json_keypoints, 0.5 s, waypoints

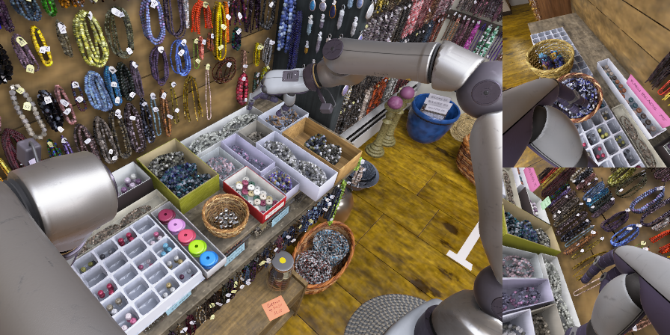R 681 -248 164, 43 -3 -90, 69 66 31, 40, tips 16 9 137, 26 94 138, 6 36 98, -11 31 88. L 558 339 256, 42 -36 -83, -12 -93 34, 106, tips 17 12 136, 28 -115 137, 6 -116 138, -18 -116 134. Camera 186 335 725, 47 -51 -72, -70 -71 5
{"right": {"points": [629.9, -244.6, 272.7, 660.2, -267.4, 155.0, 701.6, -228.2, 173.3], "thumb": [16.2, 8.7, 136.9], "index": [26.4, 93.7, 138.3], "middle": [5.5, 36.4, 98.5], "ring": [-10.9, 31.0, 88.2]}, "left": {"points": [507.6, 382.2, 355.4, 550.7, 280.4, 277.1, 566.0, 397.5, 234.1], "thumb": [16.5, 12.1, 135.7], "index": [28.4, -114.9, 137.3], "middle": [5.5, -115.6, 137.8], "ring": [-17.6, -116.1, 133.8]}}

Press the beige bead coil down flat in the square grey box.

{"right": {"points": [596.8, -243.6, 280.1, 640.2, -267.1, 166.8, 679.3, -228.1, 189.3], "thumb": [16.3, 8.5, 136.9], "index": [26.2, 94.0, 138.2], "middle": [5.5, 36.7, 99.2], "ring": [-10.9, 30.8, 88.6]}, "left": {"points": [507.7, 382.0, 355.4, 550.8, 280.4, 276.9, 565.9, 397.6, 234.1]}}
